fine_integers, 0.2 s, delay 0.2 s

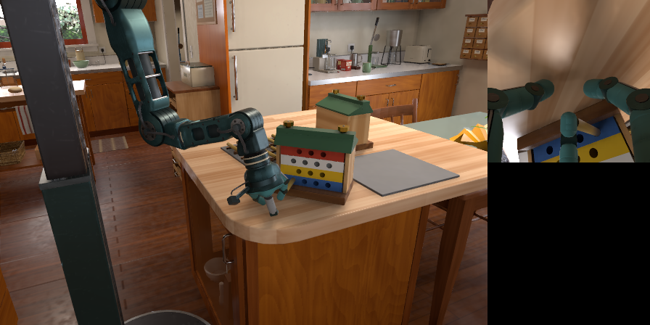R 358 -251 941, 40 34 -85, 23 86 46, 36, tips 0 -26 152, 23 13 152, -23 13 153. Base. Camera -23 -971 1377, 36 86 -37, 92 -40 -3
35801,-25066,94095,4613,26832,5961,3578,0,-2610,15248,2271,1311,15247,-2273,1313,15251,0,0,0

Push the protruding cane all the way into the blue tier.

36560,-24623,94261,4620,26847,5966,3581,0,-2601,15249,2251,1284,15239,-2263,1268,15243,0,0,0
